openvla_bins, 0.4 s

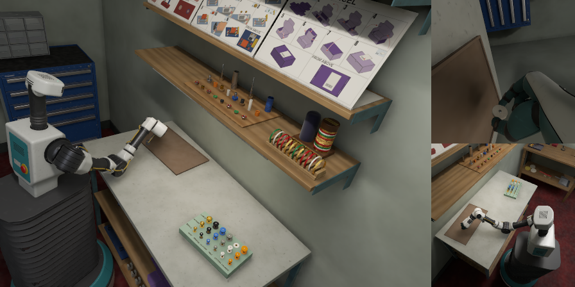R -351 -66 1990, 25 31 92, -73 -57 39, 10, tips 16 29 124, 16 63 125, 6 44 68, -9 40 60, -21 39 54. Base. Camera 1189, 13 -81 -57

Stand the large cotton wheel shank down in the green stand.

183 153 74 124 152 209 0 128 128 128 128 128 128 128 128 126 127 129 126 128 129 127 128 128 128
